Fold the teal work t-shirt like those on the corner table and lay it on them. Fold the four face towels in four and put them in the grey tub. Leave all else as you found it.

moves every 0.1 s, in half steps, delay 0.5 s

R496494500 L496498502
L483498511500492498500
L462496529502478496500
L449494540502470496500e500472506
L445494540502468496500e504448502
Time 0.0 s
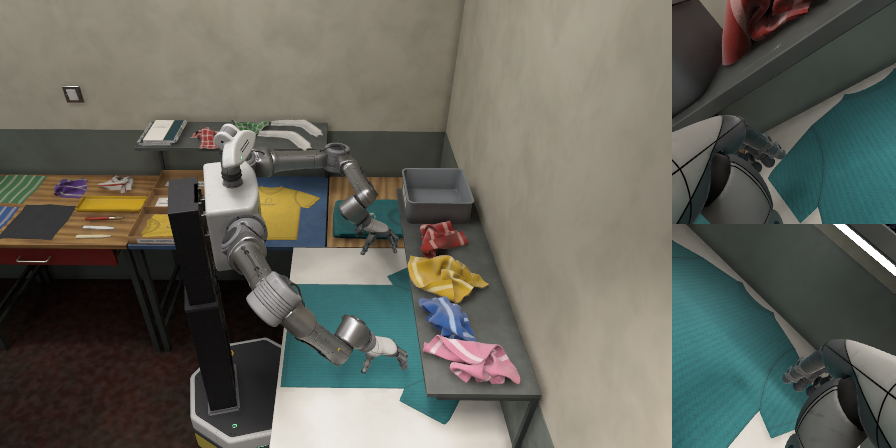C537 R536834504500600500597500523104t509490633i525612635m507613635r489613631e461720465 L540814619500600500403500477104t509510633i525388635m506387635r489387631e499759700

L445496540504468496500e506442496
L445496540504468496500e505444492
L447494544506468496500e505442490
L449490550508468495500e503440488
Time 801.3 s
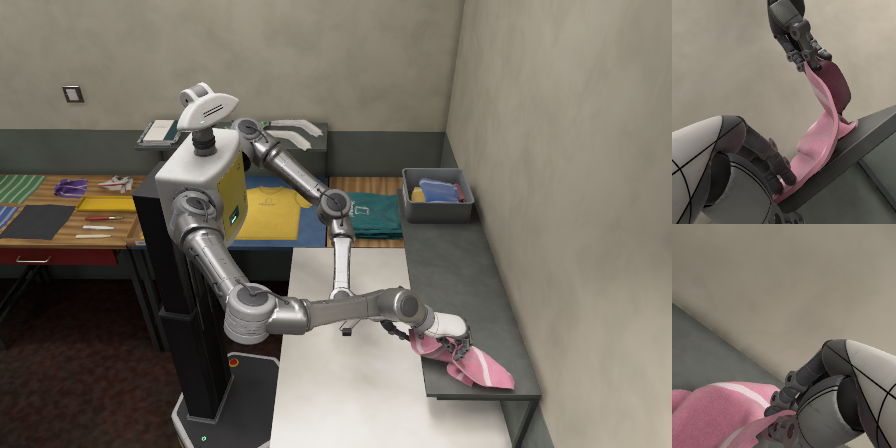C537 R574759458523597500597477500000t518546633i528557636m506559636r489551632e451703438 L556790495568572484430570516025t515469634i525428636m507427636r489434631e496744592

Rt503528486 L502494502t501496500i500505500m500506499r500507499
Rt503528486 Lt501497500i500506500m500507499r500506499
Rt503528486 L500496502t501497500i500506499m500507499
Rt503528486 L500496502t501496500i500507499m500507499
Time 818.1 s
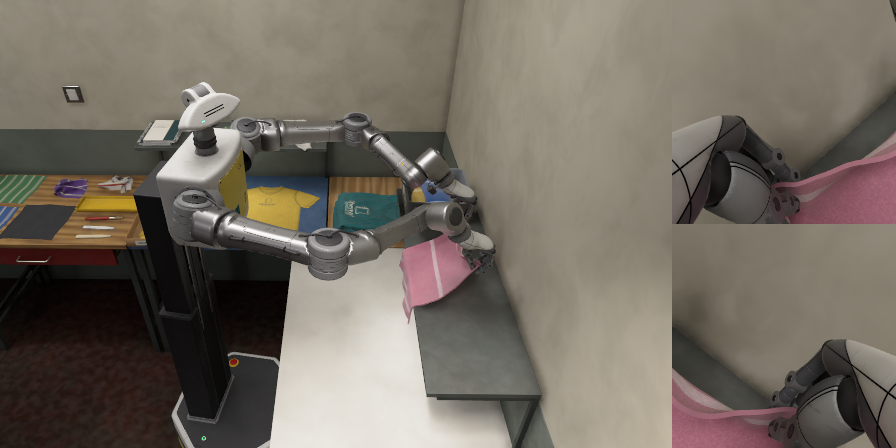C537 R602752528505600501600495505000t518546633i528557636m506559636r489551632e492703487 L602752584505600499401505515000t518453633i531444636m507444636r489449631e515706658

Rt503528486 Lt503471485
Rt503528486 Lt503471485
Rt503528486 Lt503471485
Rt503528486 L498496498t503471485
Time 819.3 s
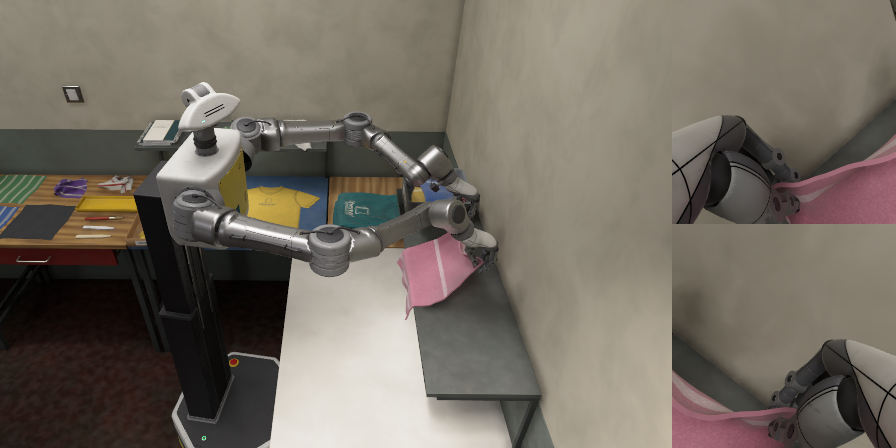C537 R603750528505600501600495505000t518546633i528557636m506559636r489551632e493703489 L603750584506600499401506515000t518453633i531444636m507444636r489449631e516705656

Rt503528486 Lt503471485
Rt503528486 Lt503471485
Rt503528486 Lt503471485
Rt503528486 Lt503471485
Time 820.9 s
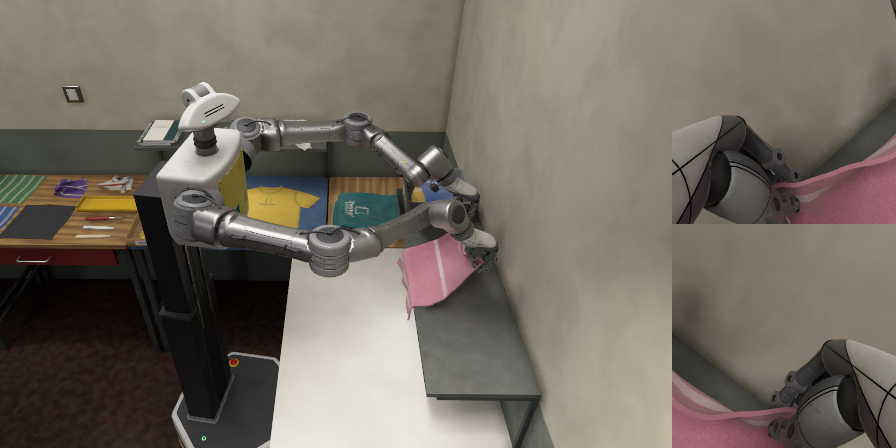C537 R603750528505600501600495505000t518546633i528557636m506559636r489551632e493703488 L603750584506600499401506515000t518453633i531444636m507444636r489449631e516705656

R502488500t503528486 L504488500500500498500t503471485
R504490498t503528486 L504486500500500496500t503471485
R504488500500500498500t503528486 L504486500t503471485
R502488502500500496500t503528486 L504488502500500498500t503471485
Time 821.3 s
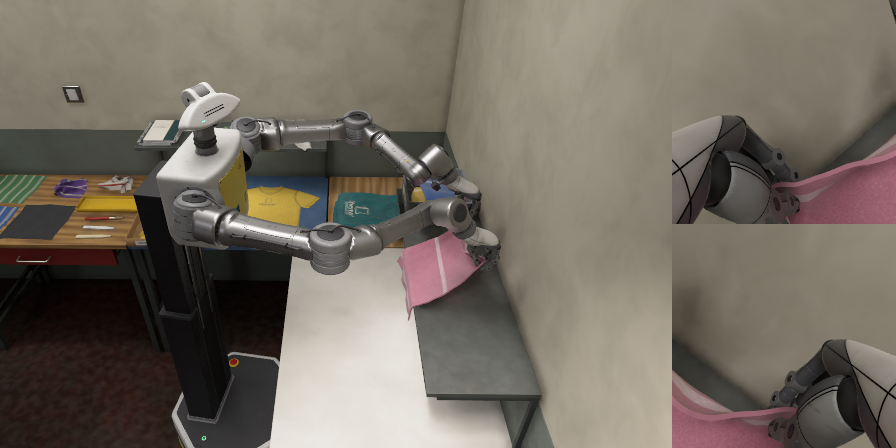C537 R605748528506600501600494505000t518546633i528557636m506559636r489551632e494702490 L605748584507600499401507515000t518453633i531444636m507444636r489449631e516704656

R504488500t503528486 L504488502500500498500t503471485
R504488500502500498500t503528486 L504486500500500496500t503471485
R500490500502500498500t503528486 L502490498t503471485
R498494500500500498500t503528486 L500494500t503471485
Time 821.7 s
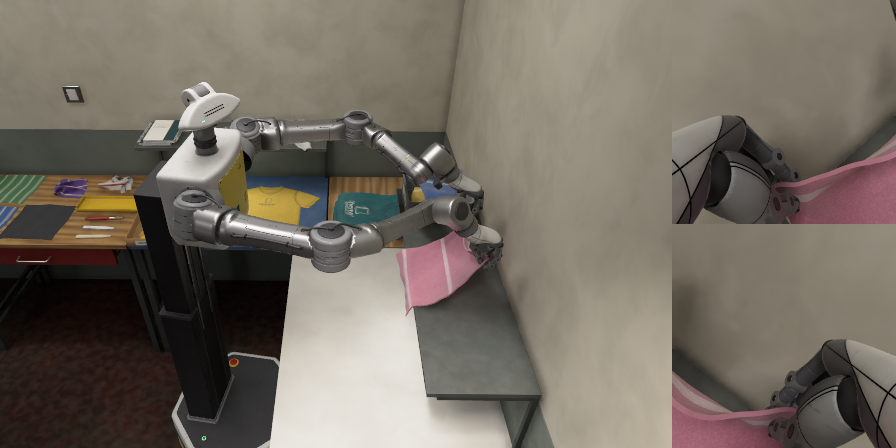C537 R607746528508600500600492505000t518546633i528557636m506559636r489551632e494701491 L607746583509600499402509515000t518453633i531444636m507444636r489449631e516703655

R496496498t503528486 Lt503471485
Rt503528486 Lt503471485
Rt503528486 L496498500t503471485
Rt503528486 Lt503471485
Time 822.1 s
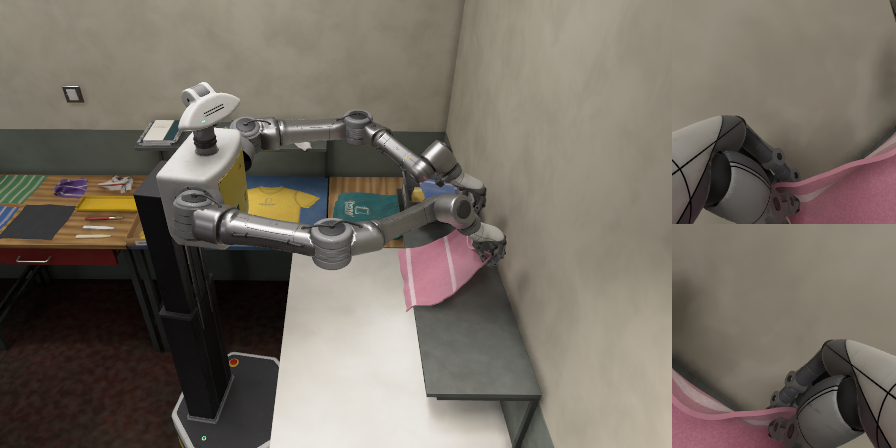C537 R609744528509600501599490505000t518546633i528557636m506559636r489551632e494701493 L609744584510599499402511515000t518453633i531444636m507444636r489449631e516702654

Rt503528486 Lt503471485
Rt503528486 Lt503471485
Rt503528486 Lt503471485
Rt503528486 Lt503471485
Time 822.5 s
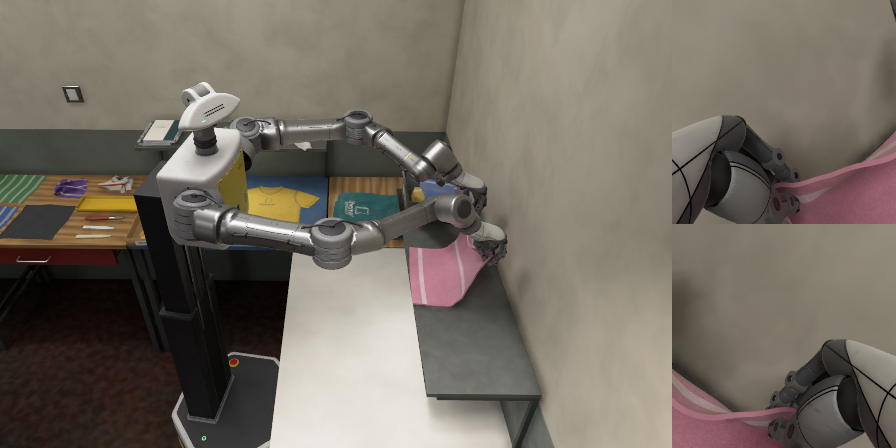C537 R609744528510599501599490505000t518546633i528557636m506559636r489551632e494700493 L609743584511599499402511515000t518453633i531444636m507444636r489449631e516702654

Rt503528486 Lt503471485
Rt503528486 Lt503471485
R490500501t503528486 L492502501t503471485
R482506501500502498500t503528486 L484506499500500498500t503471485
R476510500500502496500t503528486 L478508500500500496500t503471485
R474512500t503528486 L476510500t503471485
R474512500502500496500t503528486 L476512500500500496500t503471485
R476512502t503528486 L478512500t503471485
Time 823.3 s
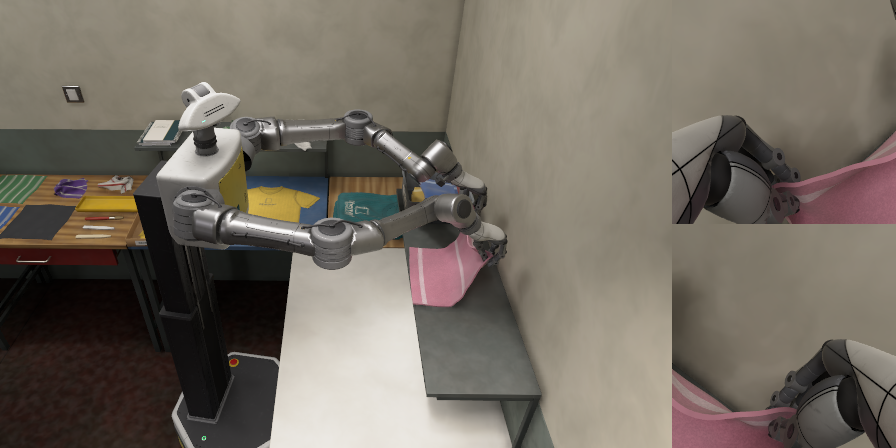C537 R609744528510599501599490505000t518546633i528557636m506559636r489551632e494701493 L609743584511599499402511515000t518453633i531444636m507444636r489449631e516702654

R478512500500502498500t503528486 L480512499498500498500t503471485
R478510502500502496500t503528486 L480512499498500498500t503471485
R476512502t503528486e493510486 L478514500500500496500t503471485
R474516500502500494500t503528486e493510482 L478514500500500494500t503471485e499510508
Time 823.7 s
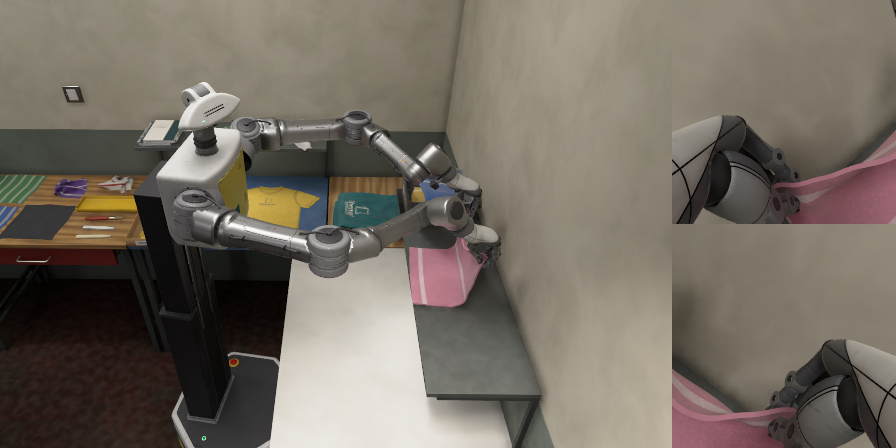C537 R605746528513599500599487504000t518546633i528557636m506559636r489551632e493702487 L605746584513599499402513515000t518453633i531444636m507444636r489449631e516704657

R474518500502500494500t503528486e489518481 L478516502500500494500t503471485
R474518500500500494500t503528486 L478518502500500494500t503471485
R476518502500500494500t503528486 L478520500500500494500t503471485
R476520502502500494500t503528486 L478518502499500492500t503471485
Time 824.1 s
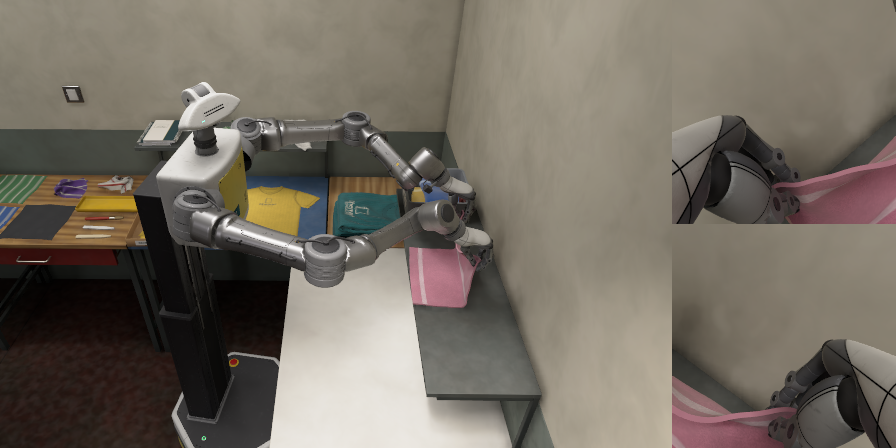C537 R601749529516599500599484503000t518546633i528557636m506559636r489551632e490705482 L602749584516599498402516514000t518453633i531444636m507444636r489449631e515707661

R476520502502500494500t503528486 L478518504497500492500t503471485
R476518502499500492500t503528486 L478518502498500494500t503471485
R476518500499500492500t503528486 L478520500500500494500t503471485
R476520500502500494500t503528486 L478520500500500494500t503471485
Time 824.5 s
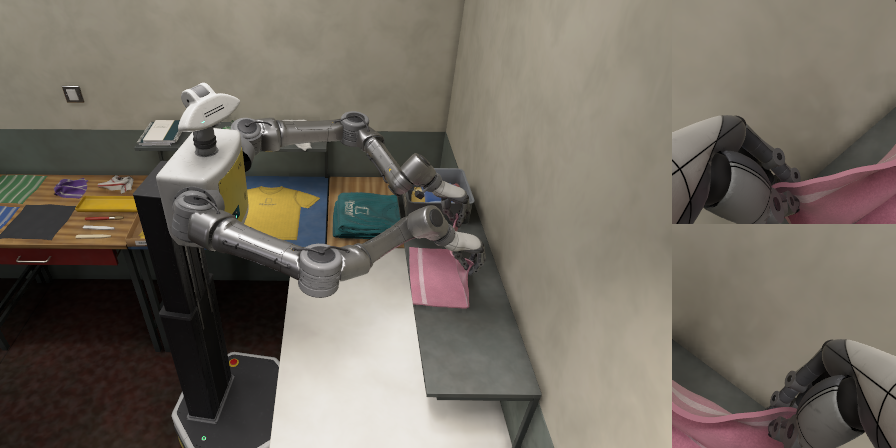C537 R596753529520598500598480503000t518546633i528557636m506559636r489551632e487708476 L597753584521598497403521514000t518453633i531444636m507444636r489449631e513710665

R476520500502500496500t503528486 L478520502500500494500t503471485
R476518502500498496500t503528486 L480518501500500494500t503471485
R476520502500498494500t503528486 L480520501500500496500t503471485
R476520502502500494500t503528486 L480520501500500496500t503471485
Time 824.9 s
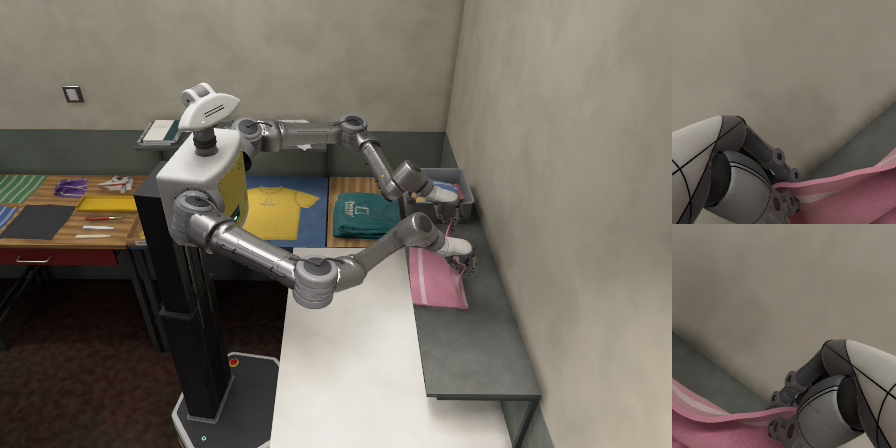C537 R592757529526597500597474503000t518546633i528557636m506559636r489551632e484713472 L594757584526597496404526514000t518453633i531444636m507444636r489449631e512714668

R478522500502500494500t503528486e491518493 L478520502500500494500t503471485
R478520502500500494500t503528486e492518495 L478520502500500494500t503471485
R478518502500500496500t503528486 L480518501498500494500t503471485
R480516501t503528486 L482516501t503471485
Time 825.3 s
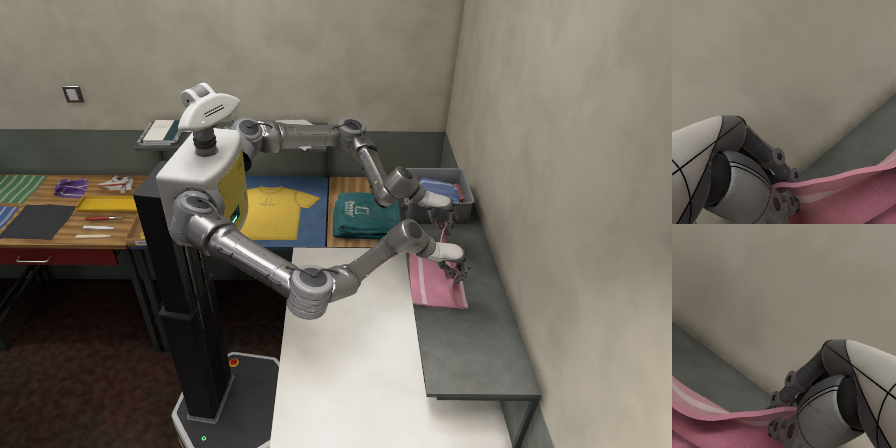C537 R587762530530596501595470503000t518546633i528557636m506559636r489551632e482718468 L590762584530595496406530514000t518453633i531444636m507444636r489449631e510719671

R482516501500500498500t503528486 L484514501500500498500t503471485
R484514501t503528486 L486516501t503471485
R482516501500500498500t503528486 L486516501500500498500t503471485e500508496
R482516501502500498500t503528486 L484516501t503471485
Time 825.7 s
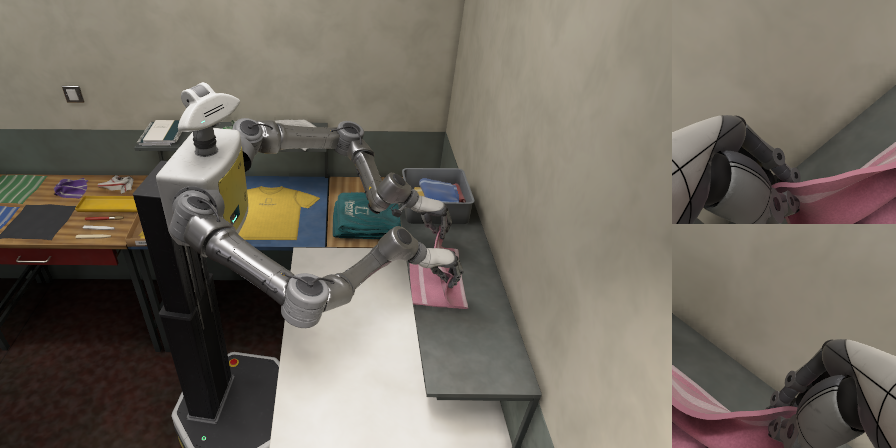C537 R583766530534594501594466503000t518546633i528557636m506559636r489551632e479723466 L586766585534594495407534514000t518453633i531444636m507444636r489449631e509723673

R484514501t503528486 L484514501500500498500t503471485
R484516501500500498500t503528486 L484516501500500498500t503471485
R482516501t503528486 L484516501500500498500t503471485
R482516501500500498500t503528486 L484516501500500498500t503471485
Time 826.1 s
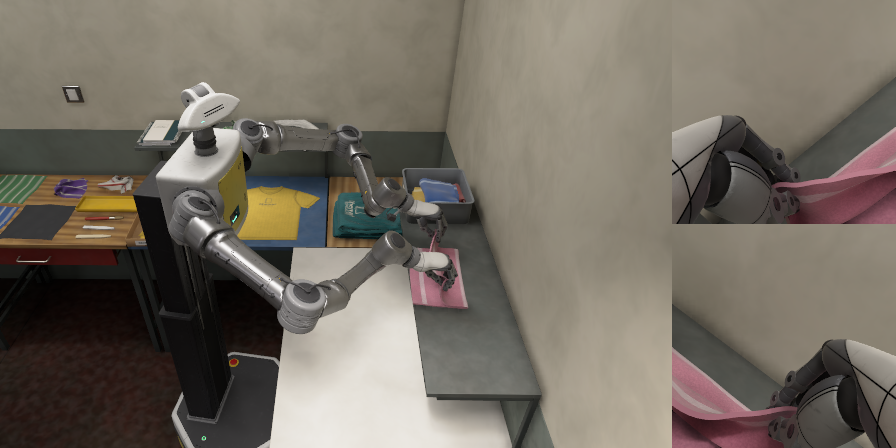C537 R580770530535594501594465503000t518546633i528557636m506559636r489551632e477726464 L583770585535593495408536514000t518453633i531444636m507444636r489449631e507727674

R486510499t503528486 L488510501t503471485
Rt503528486 Lt503471485
Rt503528486 Lt503471485
R498500500t503528486 Lt503471485
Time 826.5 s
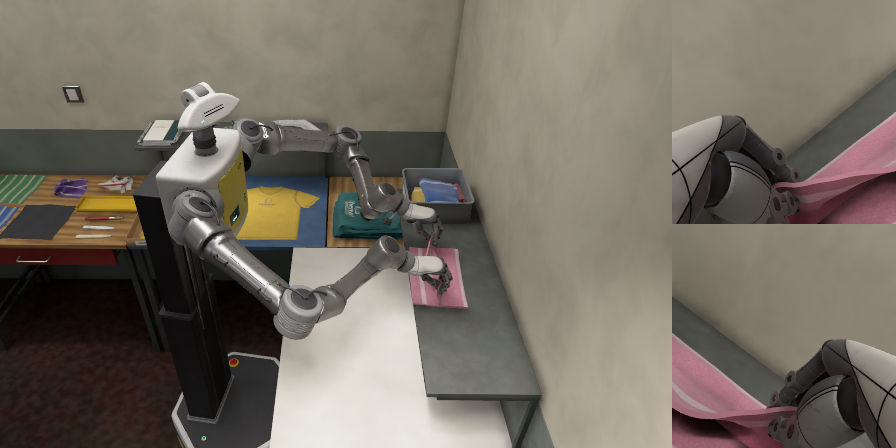C537 R577774530537593501593463503000t518546633i528557636m506559636r489551632e474730463 L580774585537593495408537513000t518453633i531444636m507444636r489449631e506729675

Rt503528486 Lt503471485
Rt503528486 Lt503471485
Rt503528486 Lt503471485
R498498502t503528486 Lt503471485
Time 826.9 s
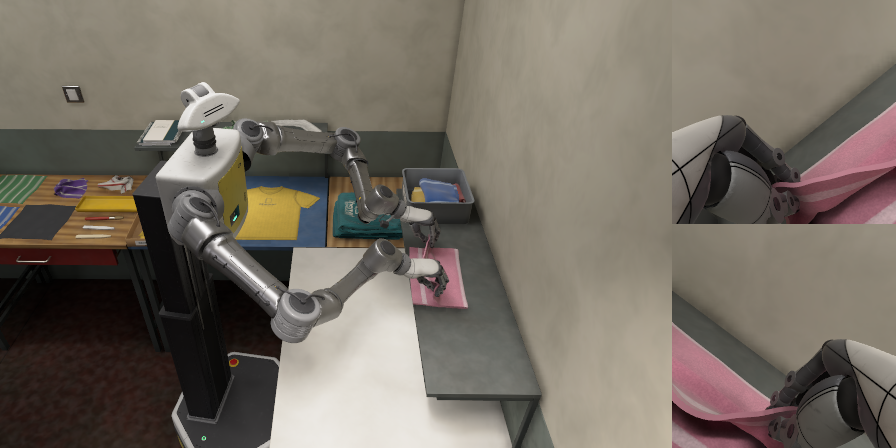C537 R575776530537593501593463503000t518546633i528557636m506559636r489551632e473732462 L579776585537593495408538513000t518453633i531444636m507444636r489449631e505731675

Rt503528486 Lt503471485
Rt503528486 Lt503471485
Rt503528486 Lt503471485
Rt503528486 Lt503471485
Rt503528486 Lt503471485
Rt503528486 Lt503471485
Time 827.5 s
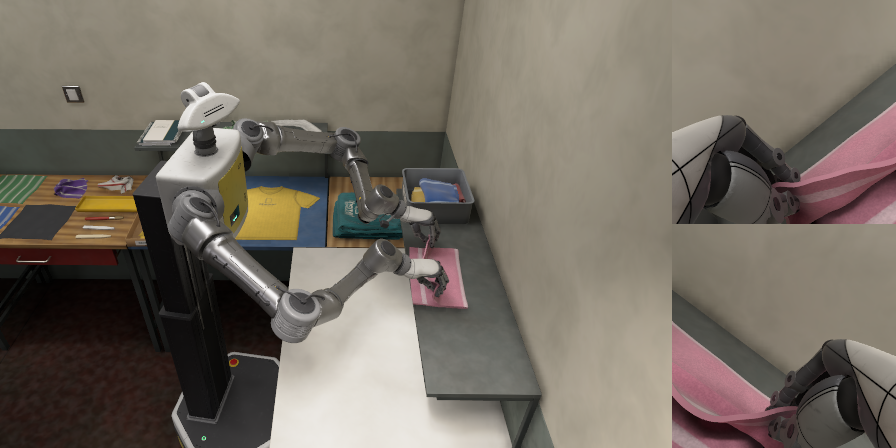C537 R575776531537593501593463503000t518546633i528557636m506559636r489551632e473733462 L579776585537593495408538514000t518453633i531444636m507444636r489449631e505731675

Rt503528486 Lt503471485
Rt503528486 Lt503471485
Rt503528486 Lt503471485
Rt503528486 Lt503471485
Rt503528486 Lt503471485
Rt503528486 Lt503471485
Rt503528486 Lt503471485
Rt503528486 Lt503471485
Rt503528486 Lt503471485
Rt503528486 Lt503471485
Rt503528486 Lt503471485
Rt503528486 Lt503471485
Rt503528486 Lt503471485
Rt503528486 Lt503471485
Rt503528486 Lt503471485
Rt503528486 Lt503471485
Rt503528486 Lt503471485
Rt503528486 Lt503471485
Rt503528486 Lt503471485
Rt503528486 Lt503471485
Rt503528486 Lt503471485
Rt503528486 Lt503471485
R496498500t503528486 L496500500t503471485
R490504501500502502500t503528486 L490506501500500502500t503471485
R482508503500504504500t503528486 L484510503500500504500t503471485
R480510505500502504500t503528486 L482510503500498504500t503471485
R480510505498502504500t503528486 L482510503500498504500t503471485
R480510503498504504500t503528486 L482512503500498504500t503471485
R482510503500504506500t503528486e504498504 L484512503500498506500t503471485
R486510503500502506500t503528486 L488510501502498506500t503471485
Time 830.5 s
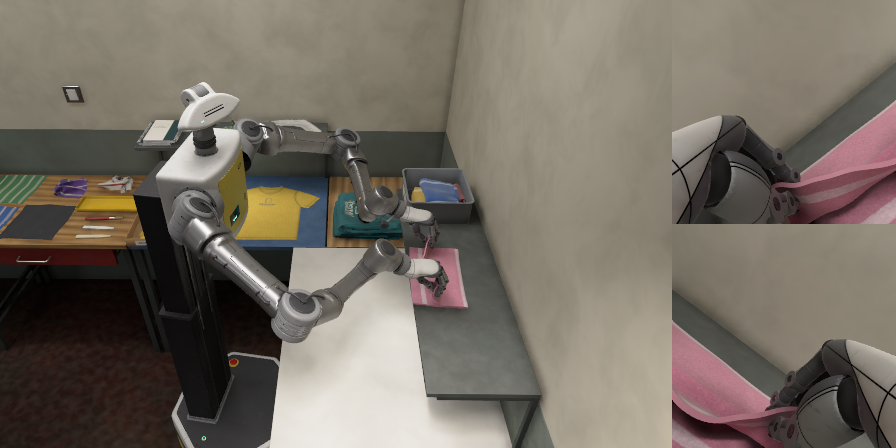C537 R575777531537593501593463502000t518546633i528557636m506559636r489551632e473733463 L578776585537593495408537514000t518453633i531444636m507444636r489449631e505731675

R490508501501502508500t503528486 L490508501502498506500t503471485
R490508501501504508500t503528486 L490508499501498508500t503471485
R490508501501504508500t503528486 L490508499501498508500t503471485
R490508501499504508500t503528486 L490508501501500508500t503471485e506492494
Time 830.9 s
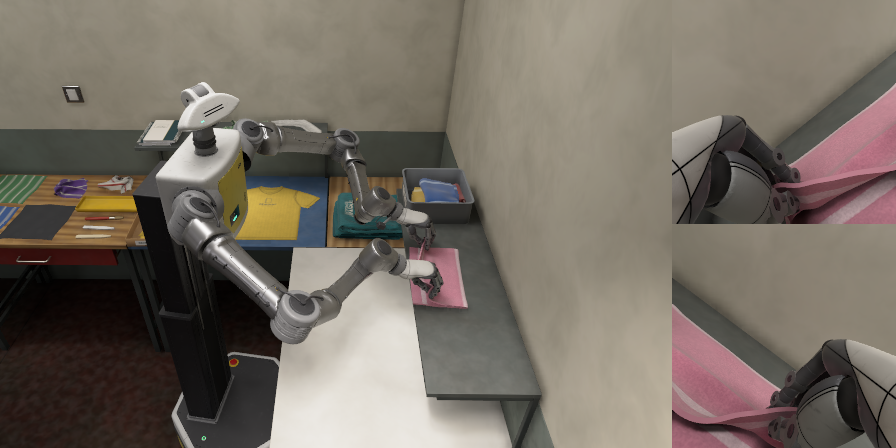C537 R571779532534594500594466500000t518546633i528557636m506559636r489551632e473734463 L575779586534594495407534512000t518453633i531444636m507444636r489449631e504733676

R490506501499502508500t503528486 L492508501501500508500t503471485
R492504501500502506500t503528486 L494504500501498508500t503471485
R496504500500502506500t503528486 L496502500500498506500t503471485
R498502500500502506500t503528486 L496502498500500506500t503471485
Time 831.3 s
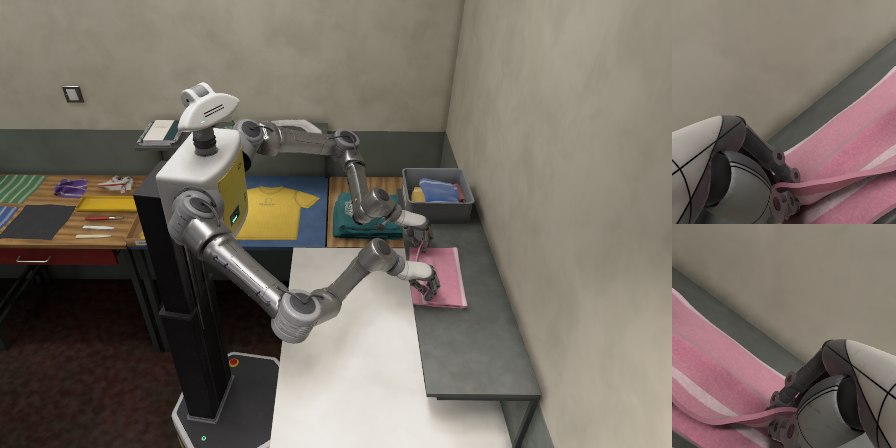C537 R568782532528596500596472498000t518546633i528557636m506559636r489551632e473733463 L573782586529596497405529511000t518453633i531444636m507444636r489449631e505733676

R496502500500502506500t503528486 L496504498500500506500t503471485
R496502500498502506500t503528486 L496504500500500506500t503471485
R496504500498502506500t503528486 L496504500500500506500t503471485
Rt503528486 Lt503471485
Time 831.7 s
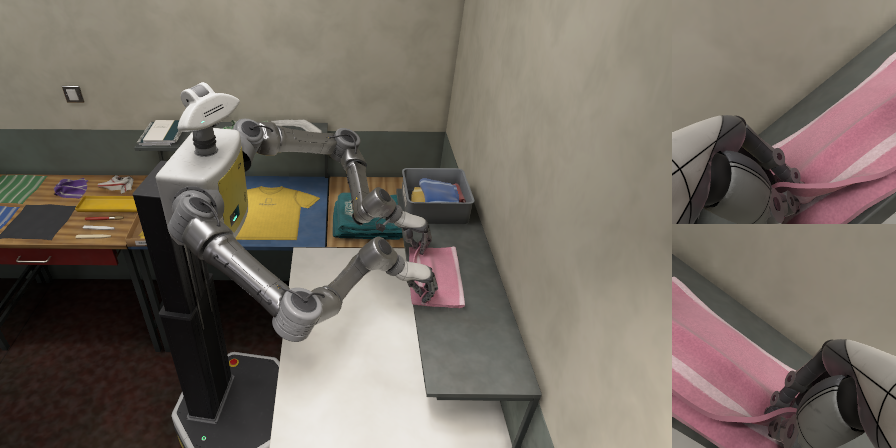C537 R567784532523597499597477496000t518546633i528557636m506559636r489551632e474733464 L571784586523597497403524511000t518453633i531444636m507444636r489449631e505732675

Rt503528486 Lt503471485
Rt503528486 Lt503471485
Rt503528486 Lt503471485
Rt503528486 Lt503471485
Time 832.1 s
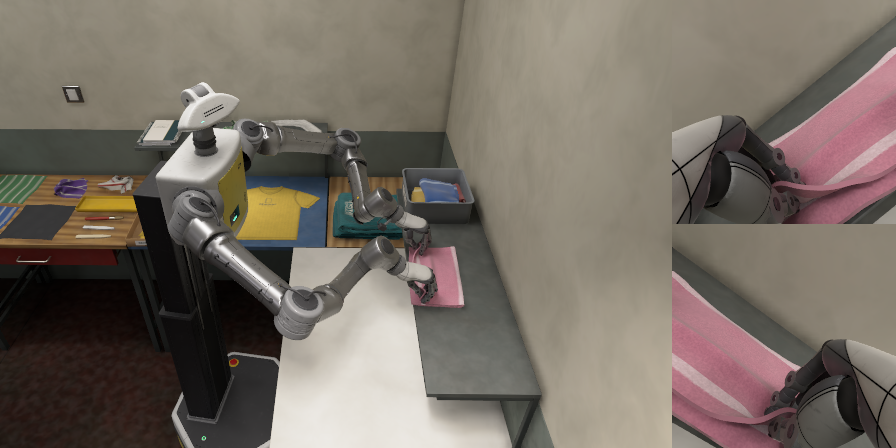C537 R566785532519598499598481495000t518546633i528557636m506559636r489551632e475732465 L571784586519598498403519511000t518453633i531444636m507444636r489449631e506731674

Rt503528486 Lt503471485
Rt503528486 Lt503471485
Rt503528486 Lt503471485
Rt503528486 Lt503471485
Rt503528486 Lt503470485
Rt503528486 Lt503470485
Rt503528486 Lt503471485
R496500500t502524488i494485493m500492495r500503500 L494502500t503475488i491514494m499508496r500497501
R492500501500500504500t499504497i496500498m500505498r500511501 L490502501500500504500t499495496i494500498m499494499r500488501
R488500499500500506500t496481501i498518500m500519500r500524502 L488502501500500506500t496519500i496481500m499482500r500476502
R490498499500500506500t495472502i499519500m500522500r500523500 L488502501500500506500t496527501i498480500m499477501r500477500
R492498501500500506500t495473501i499521499m500519500r500515499 L490500503500500506500t495529501i498481499m500479500r500486499
R494498500500500506500t497482500i499516499m500512499r500509498 L494498502501500508500t497517500i497483498m500482499r500491498
R494498500500500506500t499493500i500507500m500504500r500507499 L494498500500500506500t499507500i498492499m500487499r500494499
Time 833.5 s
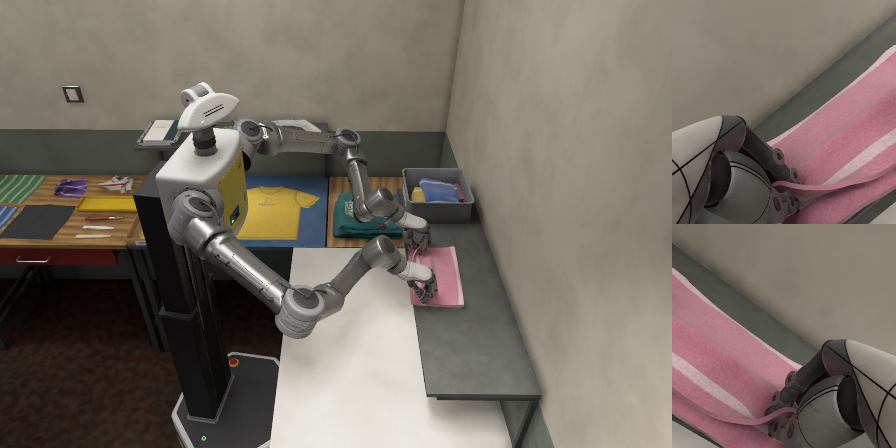C537 R566785532517599499598483494000t518547633i527558636m507560636r489553632e475732465 L570785586518598498402518511000t518453633i529443636m507444636r489447632e506731674

R494496500500500506500t500501500i500500501 L494498500500500506500t500499500i500499500m500492500
R492498501500500506500m500497501r500502500 L492498501i501503501r500498500
R490498501500500504500i500498500 L492496501500500504500i501503501m500500501
R490498501500500504500m500497500 L492498501500500504500i500503500m500502501
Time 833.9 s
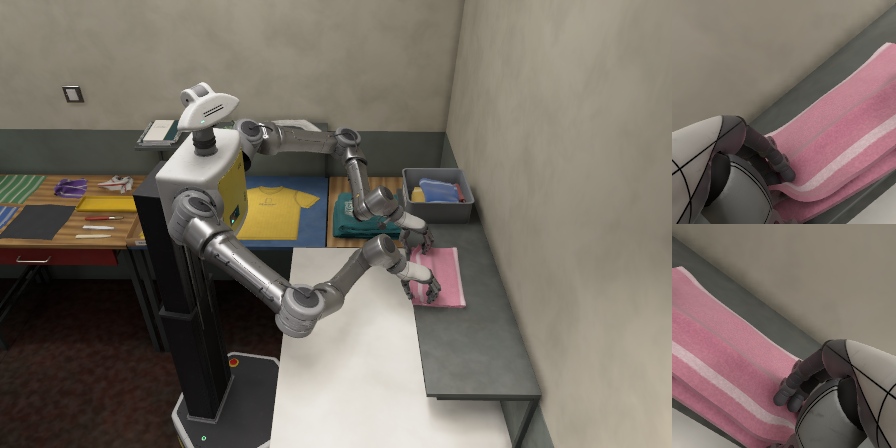C537 R564785532512599499599488494046t514520634i525580635m506583635r489578632e476730465 L568785587513599499401513511044t514480634i525420635m506420635r489422632e506730675

R492498501 L492498501500500504500m500504501
R492498501500500502500 L490498501m500504501
R490498501500500504500m500499500e504492502 L492498501500500502500i500501500m500504500
R490498501e504492502 L492498501m501504500
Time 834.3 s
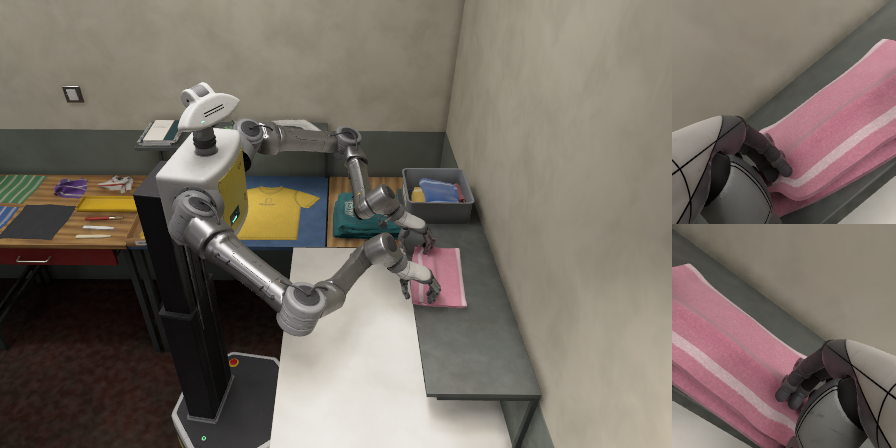C537 R563785532508600500600492494049t513518634i525583636m506584635r489583631e476729465 L567785587509600499401509511053t513482634i525416635m506410634r489417631e506729675

R492498501 L492498501m501504500
R492500501 L490498501
R492500501 L492500501m500502500
L494500500i500499500
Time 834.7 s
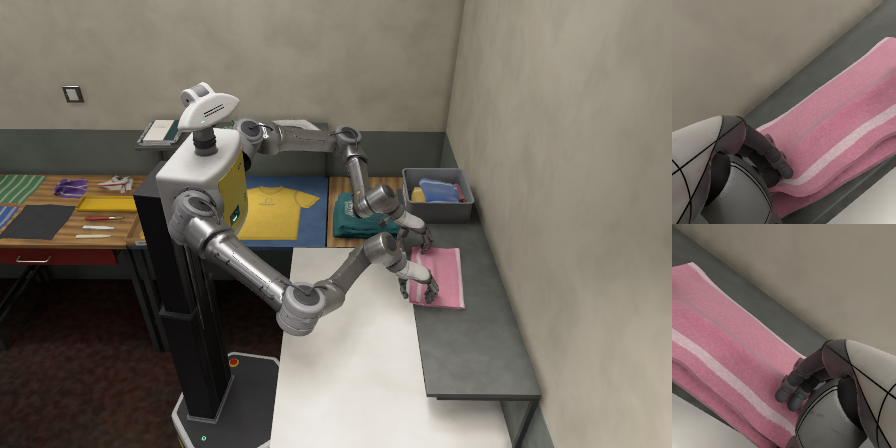C537 R562785532506600500600494494048t513518634i525583635m506583635r489583631e476729464 L566785587507600499401507511050t513482634i525418635m506414636r489417631e506729675

hold
hold
hold
R496492500 L498490500
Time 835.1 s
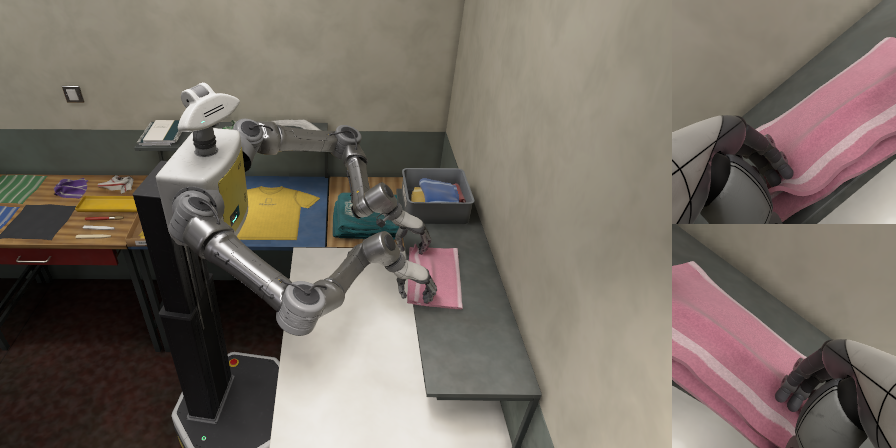C537 R560785532505600500600495494048t513518634i525583635m506582635r489583631e476728464 L565785587506600499401506511048t513482634i525419635m507417636r489417631e506729675

R496486500 L498484500m499501499
R498482500 L496482500
R496478498m500501500 L496480500m500499500e506484496
R489470489500498498500 L496472500500504500500
R484464477500496496500 L496464502500508500500
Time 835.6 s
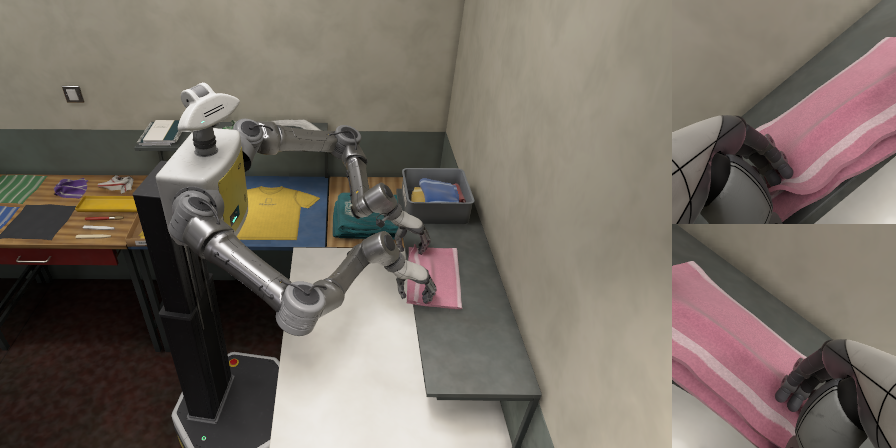C537 R560785533505600500600495494048t513518634i525583635m506582635r489583631e476728464 L564785587506600499401506511048t513482634i525418635m507418636r489417631e506729675

R480460473 L494460502500510500500
R480458471500496498500 L494460502500510498500
R482460471500496496500 L494462502500508498500
R482460473e482470473 L494462502500508500500
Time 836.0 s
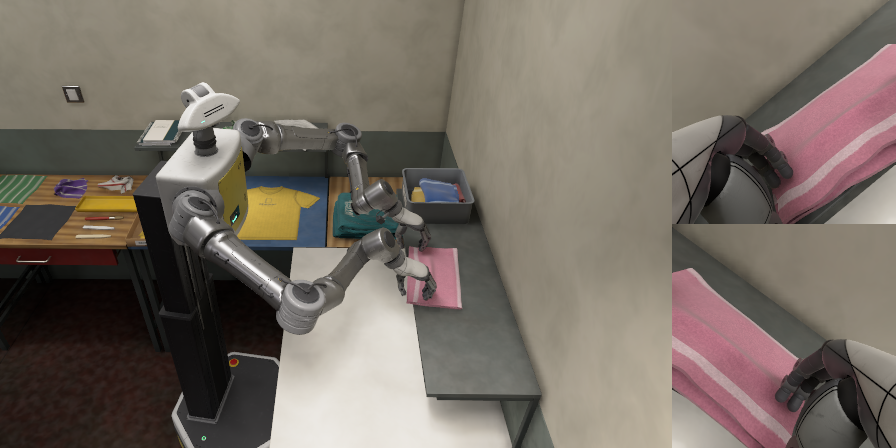C537 R560781532505600500600495494048t513518634i525583635m506582635r489583631e476726463 L564781587506600499401506511048t513482634i525418635m506418635r489417631e507726676

R482460475500496498500 L496462502500510500500
R482462477500496498500 L496464502500510500500
R487474485500498498500 L496476502
R494490494
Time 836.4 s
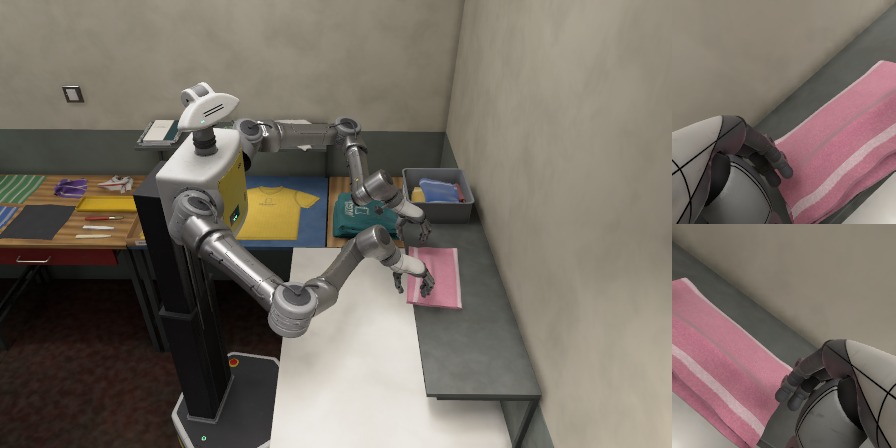C537 R556772526508600500600492497048t513518634i525583635m506583635r489583631e472721457 L564773588507600499402507518048t513482634i525418635m507418635r489417631e506721678

hold
hold
hold
hold
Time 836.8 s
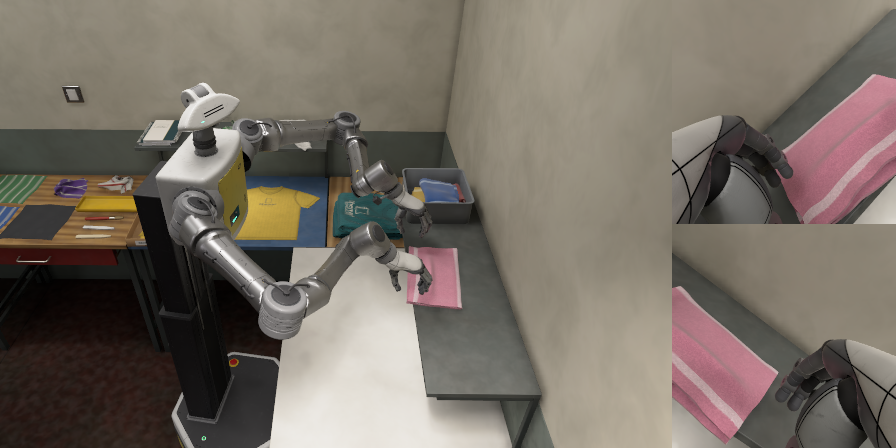C537 R553765521510599500599490499048t513518634i525583635m506583635r489583631e467715451 L563766588507600498403507525048t513482634i525418635m507418635r489417631e506717681

R489494489t499496500i500504500m500504500r500504500 L499496492500512500500t499503500i500496500m500496500r500496500e502492498
R484488477500500498500t499493500i500507500m500507500r500507500 L505496486500524500500t499507500i500492500m500492500r500493500e504488496
R482486473500500496500t498490500i500510500m500510500r500510500 L507496481500528500500t499508500i500492500m500492500r500492500e504490496
R482488473t499493500m500507500 L507498481500528500500i500495500m500495500
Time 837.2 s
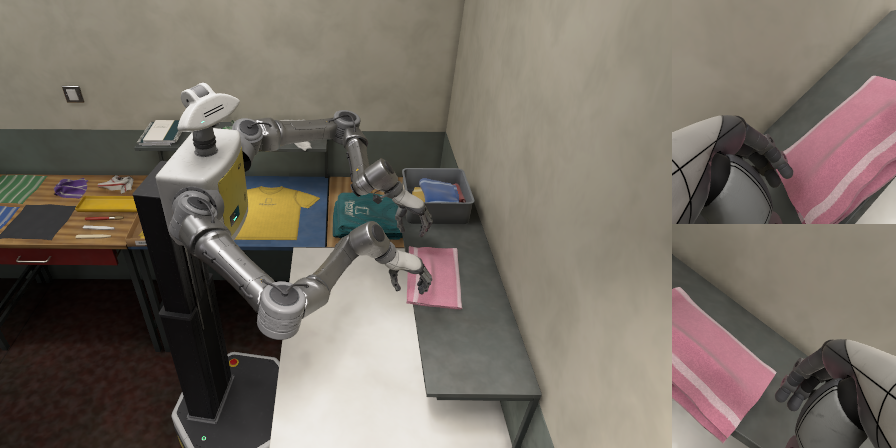C537 R553764521510599500599490500048t513518634i525583635m506583635r489583631e466715450 L563765588507600498403507525048t513482634i525418635m507418635r489417631e506716681

R482488473500500498500 L509496481500528502500
R482488475 L509496481500526502500
R482488473500500498500 L507496481500526500500
R480488473 L507498481500528500500
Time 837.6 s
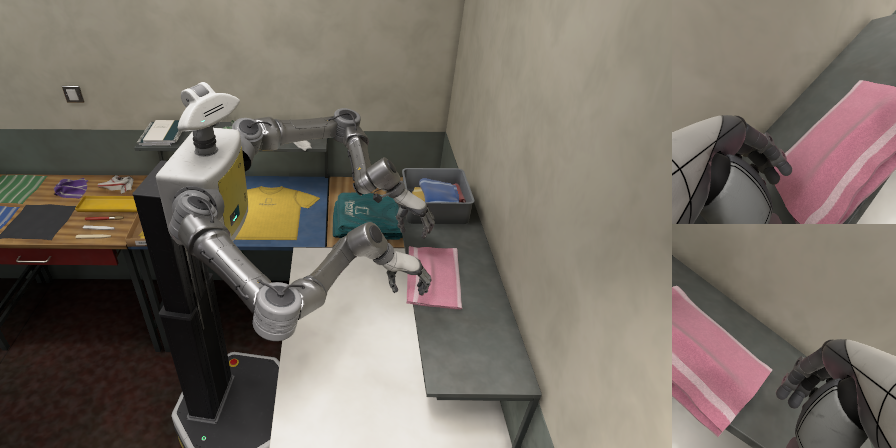C537 R551763518511599500599489500058t513513634i525588635m507588635r489589631e464714448 L564765586506600498407507536058t513486634i525412635m507412635r489412631e506714681

R480486473500500498500 L507496481500528500500
R482486475 L507494483500528502500
R482488475502500498500 L507496483500528502500
R482488475 L509498481500526500500
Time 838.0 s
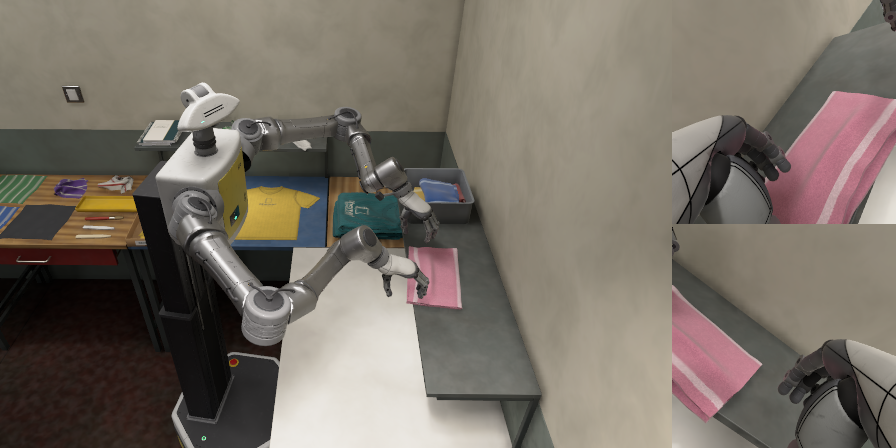C537 R548761512513599500599487500069t512508634i525594635m507594635r489594631e459712444 L566765581505600497416505554065t512490634i525409635m507409635r489408631e507712680

R482488473500500498500 L509502481500528500500
R484488475500500496500 L507504479500530500500
R482488475e479486489 L507506479500530500500e512488471
R482488475500500498500e477484488 L507508481500530500500
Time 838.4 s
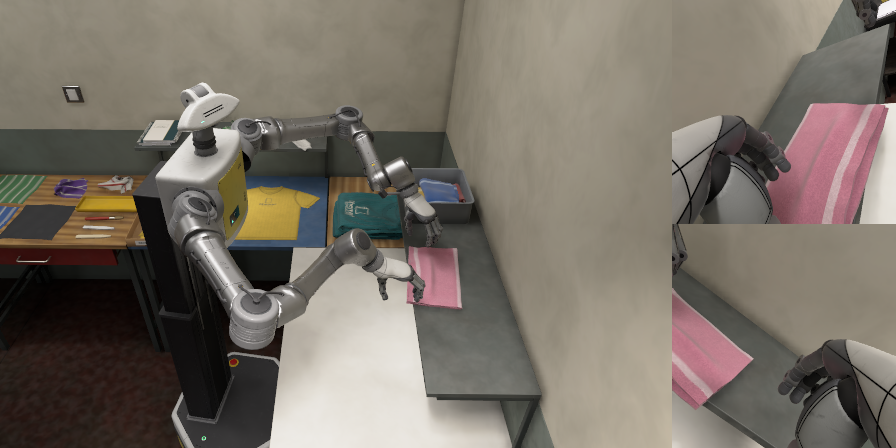C537 R544758506514599500599486500069t512508634i525594635m507594635r489594631e453710439 L568764577503600497430504571065t512490634i525409635m507409635r489408631e509710677

R482488473500500498500e477486486 L507506481500530500500
R482490473500500498500 L507508481500530500500
R482488475500500498500 L507506479500530500500
R482488475500500498500 L507508479502530500500
